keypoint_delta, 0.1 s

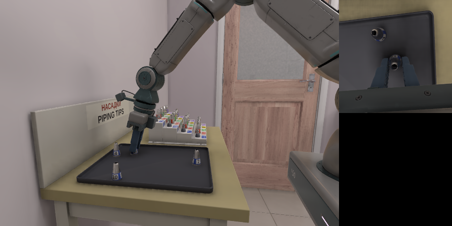R -114 203 588, -26 97 4, 18 1 98, 22. Camera 233, 0 16 99, 100 1 0

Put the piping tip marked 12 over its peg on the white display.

R500500500501500506499500494
